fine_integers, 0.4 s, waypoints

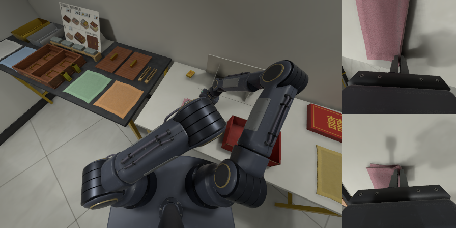R 554 -212 29, 12 26 -96, -40 -87 -28, 4. L 334 -113 28, 13 26 -96, -40 -87 -29, 4. Base. Head 0 60. Camera 40 -3 777, 50 0 -87, 0 -100 0
55359,-21234,2871,-27918,6155,-917,440,33404,-11278,2787,-27886,6123,-990,428,0,0,0,3,10448

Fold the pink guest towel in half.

54786,-22569,2214,-27823,6127,-974,447,32702,-12600,2135,-27853,6122,-980,445,-6,-17,2,3,10437
